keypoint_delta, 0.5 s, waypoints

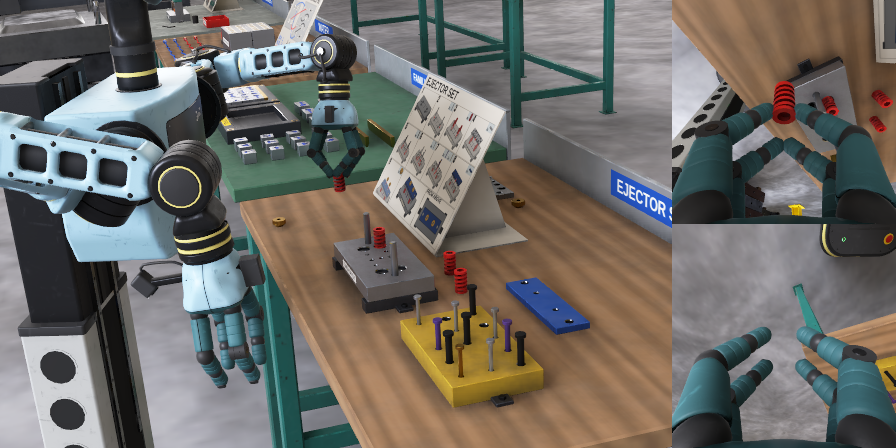R -149 500 959, 14 99 -1, 11 0 99, 22, tips 19 -19 131, 19 19 131, -19 19 131, -19 -20 131. L -43 524 1751, -6 97 -23, 97 1 -23, 15, tips 19 16 130, 19 -16 131, -19 -7 127, -19 7 127. Base. Camera 1521, -3 34 94, 100 8 0

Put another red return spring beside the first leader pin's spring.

R501501499t500500500i500500500m500500500r500500500 L538529395464502514501502524t500492497i500513495m500502499r500498499
